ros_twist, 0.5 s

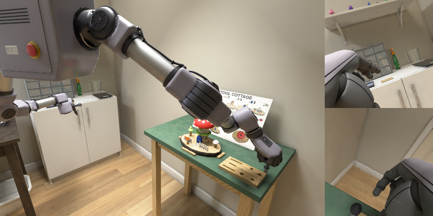R 251 -784 81, 20 -9 -98, -49 -87 -2, 19, tips 15 23 125, 23 70 125, 5 44 75, -11 40 66, -27 38 59. L 500 452 108, 65 29 -70, -39 -66 -64, 96, tips 15 12 123, 26 -105 124, 5 -106 125, -16 -106 122, -40 -102 103. Base. Camera -464 -554 528, 90 29 -33, 31 -95 1

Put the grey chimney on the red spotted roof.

right_twist: {linear: {x: 0.036, y: -0.016, z: -0.083}, angular: {x: 0.00, y: 0.00, z: 0.00}}
right_gripper: {position: 0.019}
right_thumb: {thumb_x: 0.000, thumb_y: 0.000, thumb_z: 0.000}
right_index: {index_x: 0.000, index_y: 0.000, index_z: 0.000}
right_middle: {middle_x: 0.000, middle_y: 0.000, middle_z: 0.000}
right_ring: {ring_x: 0.000, ring_y: 0.000, ring_z: 0.000}
right_little: {little_x: 0.000, little_y: 0.000, little_z: 0.000}
left_twist: {linear: {x: 0.000, y: 0.000, z: 0.000}, angular: {x: 0.00, y: 0.00, z: 0.00}}
left_gripper: {position: 0.096}
left_thumb: {thumb_x: 0.000, thumb_y: 0.000, thumb_z: 0.000}
left_index: {index_x: 0.000, index_y: 0.000, index_z: 0.000}
left_middle: {middle_x: 0.000, middle_y: 0.000, middle_z: 0.000}
left_ring: {ring_x: 0.000, ring_y: 0.000, ring_z: 0.000}
left_little: {little_x: 0.000, little_y: 0.000, little_z: 0.000}
cmd_vel: {linear: {x: 0.000, y: 0.000}, angular: {z: 0.000}}
